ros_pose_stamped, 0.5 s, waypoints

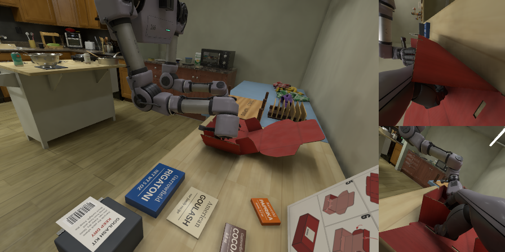R 400 -58 864, -14 34 -93, -8 93 35, 18, tips 15 31 125, 22 64 125, 5 63 125, -12 64 121, -31 63 110. L 457 113 841, 71 -9 -70, 13 99 0, 0, tips 13 -50 120, 21 -53 125, 5 -55 125, -11 -46 120, -29 -52 109. Base. Camera 504 -727 1241, -30 85 -44, 93 37 7
right_pose: {position: {x: 0.4003, y: -0.0576, z: 0.8641}, orientation: {x: 0.052, y: -0.981, z: -0.175, w: 0.060}}
right_gripper: {position: 0.0176}
right_thumb: {thumb_x: 0.0150, thumb_y: 0.0313, thumb_z: 0.1247}
right_index: {index_x: 0.0220, index_y: 0.0644, index_z: 0.1251}
right_middle: {middle_x: 0.0050, middle_y: 0.0633, middle_z: 0.1253}
right_ring: {ring_x: -0.0122, ring_y: 0.0635, ring_z: 0.1215}
right_little: {little_x: -0.0315, little_y: 0.0633, little_z: 0.1097}
left_pose: {position: {x: 0.4570, y: 0.1132, z: 0.8405}, orientation: {x: 0.059, y: 0.920, z: -0.023, w: 0.387}}
left_gripper: {position: 0.0000}
left_thumb: {thumb_x: 0.0128, thumb_y: -0.0499, thumb_z: 0.1205}
left_index: {index_x: 0.0209, index_y: -0.0525, index_z: 0.1251}
left_middle: {middle_x: 0.0050, middle_y: -0.0547, middle_z: 0.1252}
left_ring: {ring_x: -0.0107, ring_y: -0.0455, ring_z: 0.1197}
left_little: {little_x: -0.0291, little_y: -0.0518, little_z: 0.1085}
base: {forward: 0.0000, left: 0.0000, turn_left: 0.000}

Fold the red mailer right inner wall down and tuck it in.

right_pose: {position: {x: 0.4004, y: -0.0570, z: 0.8644}, orientation: {x: 0.048, y: -0.982, z: -0.174, w: 0.059}}
right_gripper: {position: 0.0000}
right_thumb: {thumb_x: 0.0151, thumb_y: 0.0415, thumb_z: 0.1248}
right_index: {index_x: 0.0216, index_y: 0.0566, index_z: 0.1252}
right_middle: {middle_x: 0.0050, middle_y: 0.0534, middle_z: 0.1254}
right_ring: {ring_x: -0.0118, ring_y: 0.0537, ring_z: 0.1216}
right_little: {little_x: -0.0292, little_y: 0.0525, little_z: 0.1097}
left_pose: {position: {x: 0.4574, y: 0.1136, z: 0.8383}, orientation: {x: 0.057, y: 0.919, z: -0.025, w: 0.390}}
left_gripper: {position: 0.0005}
left_thumb: {thumb_x: 0.0149, thumb_y: -0.0470, thumb_z: 0.1217}
left_index: {index_x: 0.0209, index_y: -0.0510, index_z: 0.1252}
left_middle: {middle_x: 0.0050, middle_y: -0.0539, middle_z: 0.1253}
left_ring: {ring_x: -0.0107, ring_y: -0.0476, ring_z: 0.1207}
left_little: {little_x: -0.0292, little_y: -0.0543, little_z: 0.1096}
base: {forward: 0.0003, left: 0.0001, turn_left: 0.000}
